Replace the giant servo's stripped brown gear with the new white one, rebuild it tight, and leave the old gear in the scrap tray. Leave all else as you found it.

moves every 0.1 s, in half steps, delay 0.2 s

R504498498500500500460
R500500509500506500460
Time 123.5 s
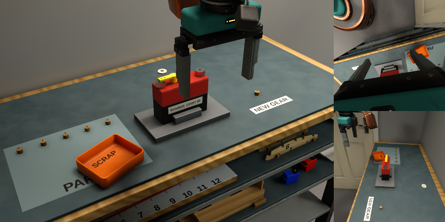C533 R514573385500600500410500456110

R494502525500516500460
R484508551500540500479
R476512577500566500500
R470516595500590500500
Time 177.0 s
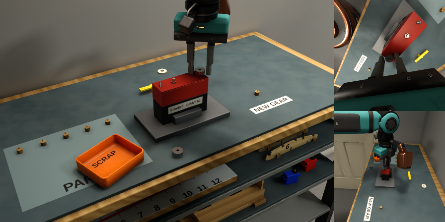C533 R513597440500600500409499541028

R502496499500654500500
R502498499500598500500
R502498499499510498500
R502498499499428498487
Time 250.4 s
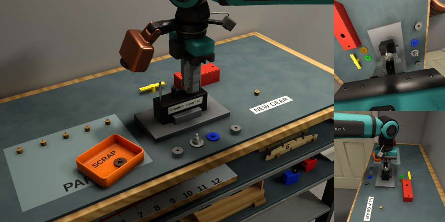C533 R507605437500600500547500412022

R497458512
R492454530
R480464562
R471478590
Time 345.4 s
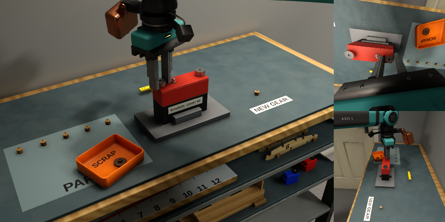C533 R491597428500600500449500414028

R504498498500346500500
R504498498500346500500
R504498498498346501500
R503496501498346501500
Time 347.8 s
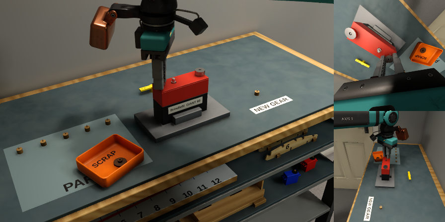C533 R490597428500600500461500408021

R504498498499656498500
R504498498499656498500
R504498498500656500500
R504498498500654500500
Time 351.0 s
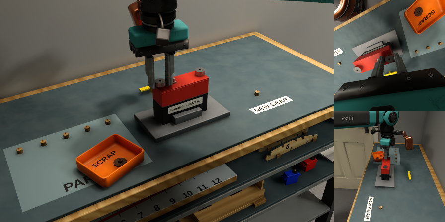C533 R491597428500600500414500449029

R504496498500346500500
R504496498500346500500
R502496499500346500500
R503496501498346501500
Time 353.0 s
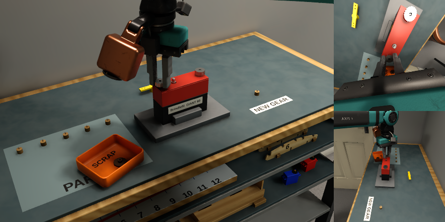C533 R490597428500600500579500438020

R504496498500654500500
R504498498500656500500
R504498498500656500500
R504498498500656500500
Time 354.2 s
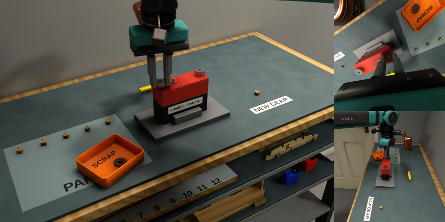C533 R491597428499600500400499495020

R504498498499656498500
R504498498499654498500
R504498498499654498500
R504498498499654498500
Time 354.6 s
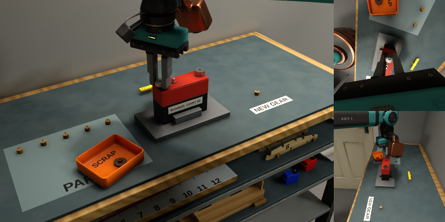C533 R490597428499600500428499569020

R504498498497654499500
R504498498497642499500
R504498498497602499500
hold
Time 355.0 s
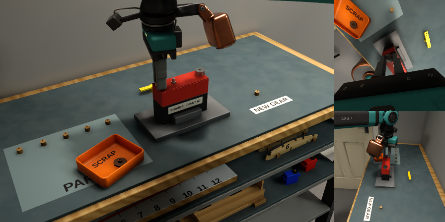C533 R490597428500600500499500600020

hold
hold
R504498498500502500500
hold
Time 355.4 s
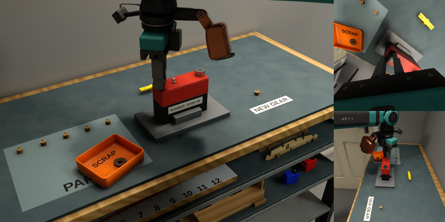C533 R490597428500600500524500597020

hold
R504498498500454500510
R504498498500408500509
R504498498500368500500
R504496498500352500500
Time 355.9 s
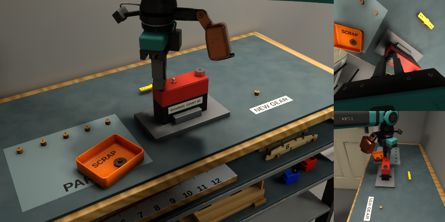C533 R491597428500600500516500599029

R504496498500348500500
R504496498500346500500
R502496499501346502500
R502496499501346502500
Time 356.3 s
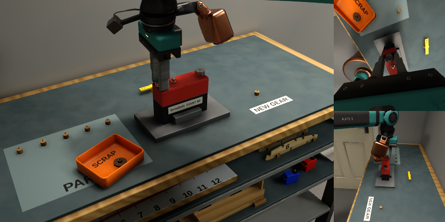C533 R491597428500600500444500583029

R502496499501346502500
R504496498501346502500
R504496498500346500500
R504496498500346500500
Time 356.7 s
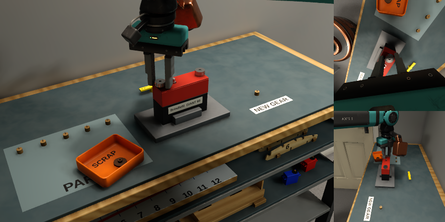C533 R491597428500600500402500517029

R503496501500346500500
R503498501499344503500
R503496501499344503500
R504496498499344503500
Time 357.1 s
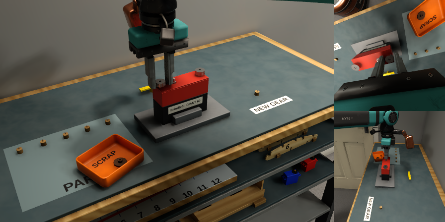C533 R491597428501600500419501441029

R504496498501346502500
R502496499500346500500
R502498499500346500500
R502498499500346500500
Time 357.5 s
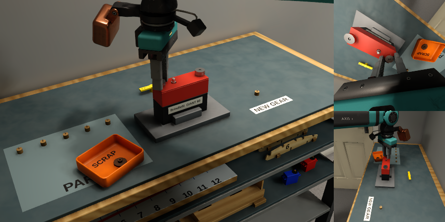C533 R491597428500600500488500401029

R502498499498346501500
R504496498498346501500
R504496498498346501500
R502496499500346500500
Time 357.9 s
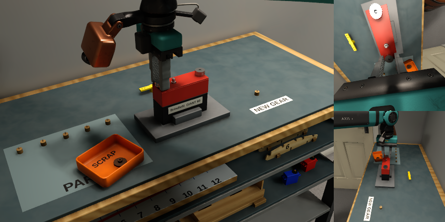C533 R491597428500600500563500422029

R502496499500346500500
R502496499500346500500
R502496499500400500500
R504496498500488500500
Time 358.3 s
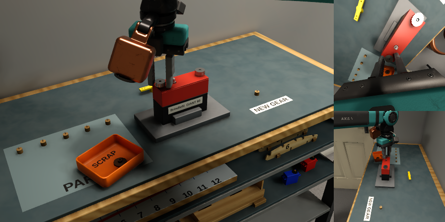C533 R491597428500600500600500492029

R504498498500572500487
R504498498500624500500
R503498501500646500500
R504498500500652500500
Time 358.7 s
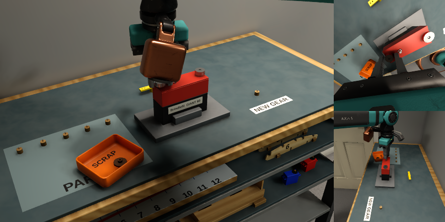C533 R491597428500600500600500502021

R504498500500656500500
R504498500500656500500
R504498500500656500500
R504498500500656500500
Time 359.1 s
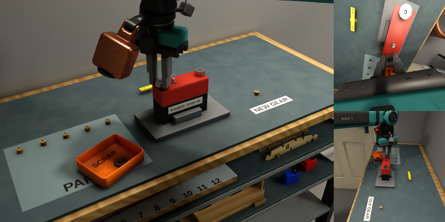C533 R490597428500600500572500431021

R504498500500656500500
R506498499500656500500
R505498498499656498500
R505498498499656498500
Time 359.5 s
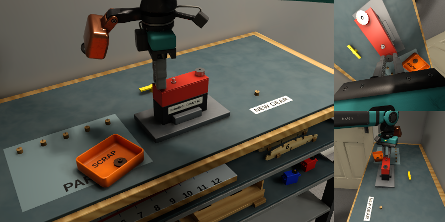C533 R490597428500600500500500400021

R504498498501654497500
R502498499502654499500
R503498501502654499500
R503498501502654499500
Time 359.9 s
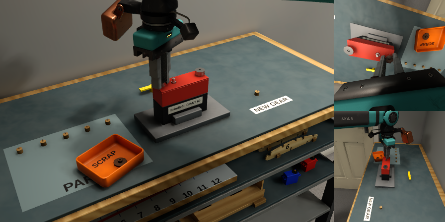C533 R491597428500600499427499431020

R503498501499654498500
R503498501499654498500
R504498500499656498500
R504498500499656498500
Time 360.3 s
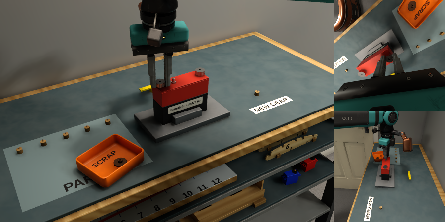C533 R491597428499600500400499505020

R504498500501656497500
R504498500499654498500
R504498500499654498500
R506498499499654498500
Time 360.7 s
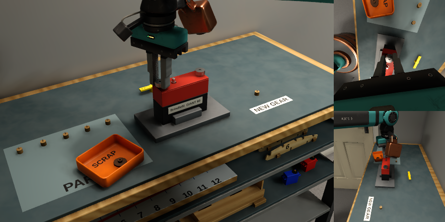C533 R490597428499600500435500576020

R506498499499642498500
R506498499499602498500
hold
hold
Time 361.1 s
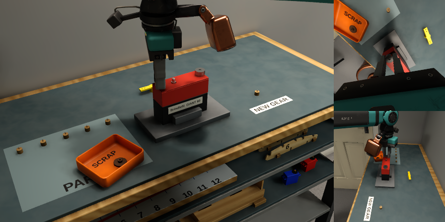C533 R490597428499600500507500600020

hold
hold
hold
R502496499500500500500
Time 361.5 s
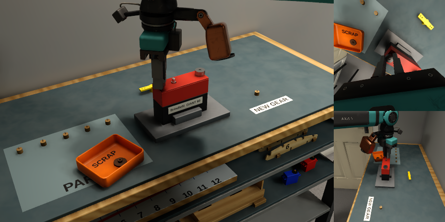C533 R490597428499600500524500597020

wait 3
R504498498499454498510
R505498498499410498509
R505498498499370498500
R506498499500354500500
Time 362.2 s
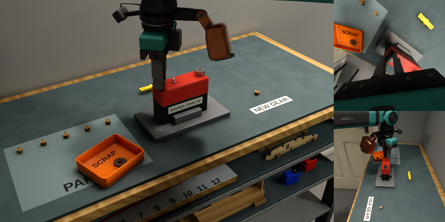C533 R490597428500600500516500599020

R506498499500346500500
R506498499500344500500
R504498498500344500500
R502498499500346500500
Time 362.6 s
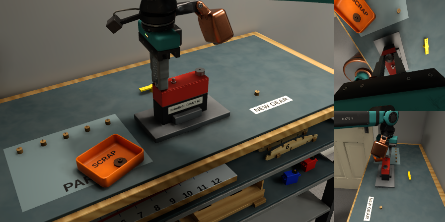C533 R491597428500600500445500583029

R502496499501346502500
R504496498501346502500
R504496498501346502500
R504496498501346502500
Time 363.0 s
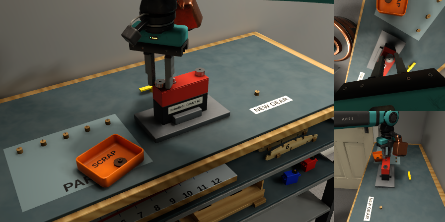C533 R491597428500600500402501517029

R502496499500346500500
R502496499500346500500
R502496499498346501500
R502496499498346501500
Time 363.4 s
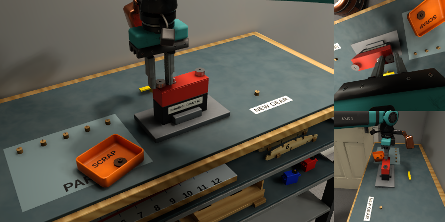C533 R491597428500600500419500441029

R504496498499346503500
R504496498499346503500
R504498498499346503500
R502498499500346500500
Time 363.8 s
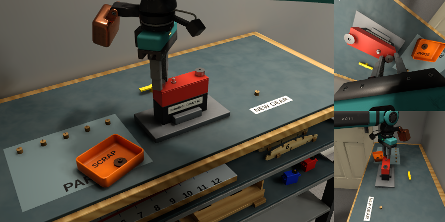C533 R491597428500600500487500401029

R503498501500346500500
R502496499500346500500
R502496499500346500500
R504496498498346501500
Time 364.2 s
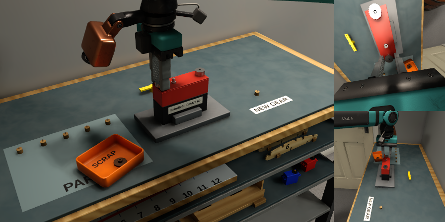C533 R491597428500600500563500422029

R502496499500346500500
R504496500500346500500
R502496499500344500500
R502496499500344500500
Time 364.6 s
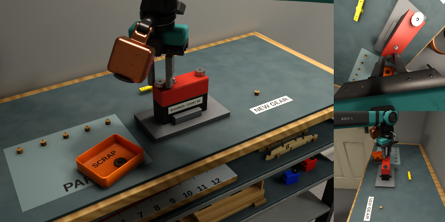C533 R491597428500600500600500491029

R502498499500366500500
R502498499500408500500
hold
hold
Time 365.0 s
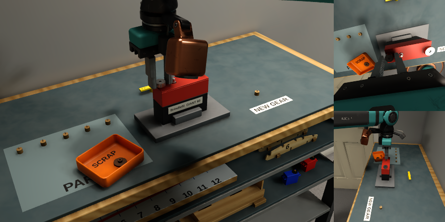C533 R491597428500600500577500563029

hold
hold
hold
R504496498500546500471
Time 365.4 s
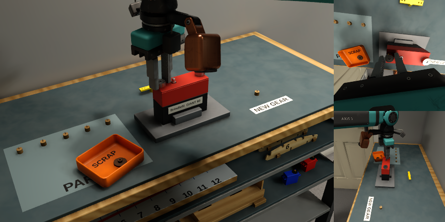C533 R491597428500600500568500573029

R504496498500590500500
R504496498500630500500
R504496498500646500500
R504496498500652500500
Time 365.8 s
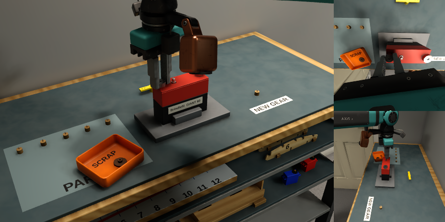C533 R491597428500600500584500555020

R504496500500654500500
R504496500500654500500
R504496500500654500500
R504496500499654498500
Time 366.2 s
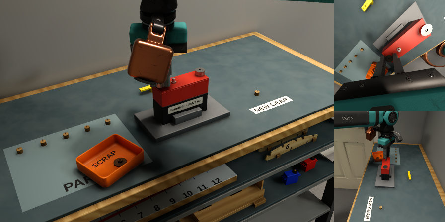C533 R491597428500600500598500479020

R504496498499654498500
R504496498499654498500
R504496498500654500500
R504496498500654500500
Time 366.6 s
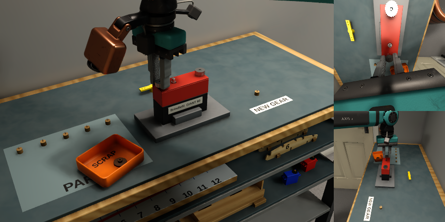C533 R490597428500600500553500415020

R504496498500654500500
R504496498500654500500
R504496498500640500500
R504496498500618500500
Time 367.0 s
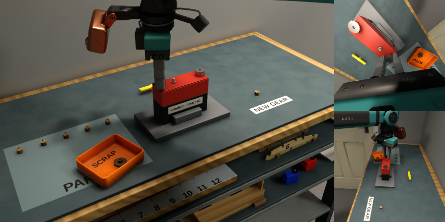C533 R490597428500600500475500403020

R504496498500598500500
R504496498500586500500
R504496498500582500500
R504496498499580498500
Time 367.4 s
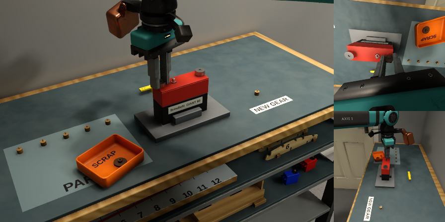C533 R490597428500600500423500436020

R504496498499578498500
R504496498499578498500
R504496498500578500500
R504496498500578500500
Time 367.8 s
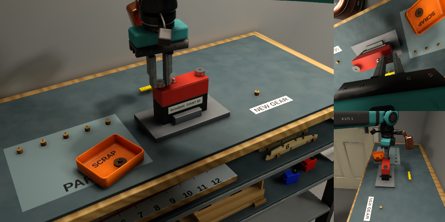C533 R491597428500600500404500473020

R504496498500578500500
R504496498499578498500
R504496498499578498500
R504496498499578498500
